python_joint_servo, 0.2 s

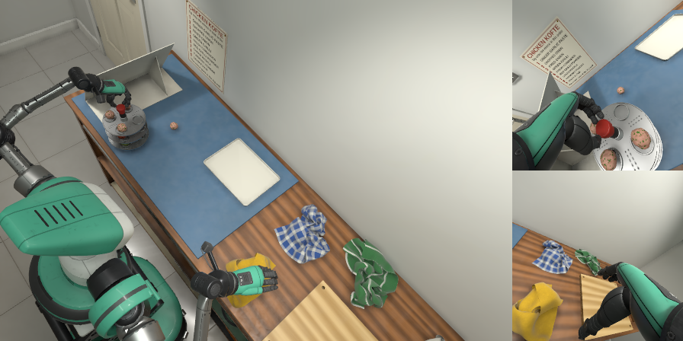R joints 106 99 -49 134 -102 97 -127, 378 -386 304, 21 -11 -97, 88 -41 24, 96, tips 15 -12 123, 21 106 124, 4 106 125, -13 107 122, -28 104 102. L joints 57 110 -32 105 106 -64 3, 438 491 223, 1 0 -100, -100 2 -1, 22, tips 1 -27 123, 24 -66 125, 6 -62 124, -10 -43 56, -22 -42 51. Torso joints 207. Base. Camera 116 -484 1354, 42 31 -85, 74 -66 13
right.servo_j([1.851, 1.722, -0.859, 2.340, -1.773, 1.699, -2.213])
right.gripper.move(0.096)
right.move_thumb(0.015, -0.012, 0.123)
right.move_index(0.021, 0.106, 0.124)
right.move_middle(0.004, 0.106, 0.125)
right.move_ring(-0.013, 0.107, 0.122)
right.move_little(-0.028, 0.104, 0.102)
left.servo_j([0.989, 1.927, -0.558, 1.833, 1.855, -1.124, 0.052])
left.gripper.move(0.022)
left.move_thumb(0.001, -0.027, 0.123)
left.move_index(0.024, -0.066, 0.125)
left.move_middle(0.006, -0.062, 0.124)
left.move_ring(-0.010, -0.043, 0.056)
left.move_little(-0.022, -0.042, 0.051)
torso.move(0.207)
base.move(0.000, 0.000, 0.000)

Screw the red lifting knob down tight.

right.servo_j([1.850, 1.723, -0.861, 2.339, -1.774, 1.697, -2.214])
left.servo_j([0.989, 1.927, -0.561, 1.839, 1.854, -1.119, 0.057])
left.gripper.move(0.007)
left.move_thumb(0.008, -0.031, 0.123)
left.move_index(0.024, -0.065, 0.125)
left.move_middle(0.006, -0.061, 0.124)
left.move_little(-0.021, -0.042, 0.051)
